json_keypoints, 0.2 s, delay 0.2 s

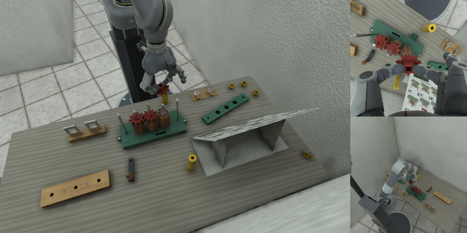R 512 -49 266, 0 0 -100, -27 96 0, 18, tips 0 -22 157, 30 95 176, 0 19 160, -30 94 176. Base. Camera 976 -217 781, -50 25 -83, 45 89 0
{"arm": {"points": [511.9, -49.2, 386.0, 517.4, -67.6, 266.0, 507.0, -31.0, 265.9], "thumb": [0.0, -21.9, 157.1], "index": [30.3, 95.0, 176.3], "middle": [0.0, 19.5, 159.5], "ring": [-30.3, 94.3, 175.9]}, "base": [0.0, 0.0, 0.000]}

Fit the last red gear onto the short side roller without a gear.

{"arm": {"points": [521.8, -52.8, 384.1, 519.9, -65.0, 264.2, 525.2, -42.1, 264.1], "thumb": [0.0, -13.8, 153.2], "index": [30.3, 95.8, 175.8], "middle": [0.0, 4.5, 151.6], "ring": [-30.3, 94.8, 175.7]}, "base": [0.1, 0.0, 0.000]}
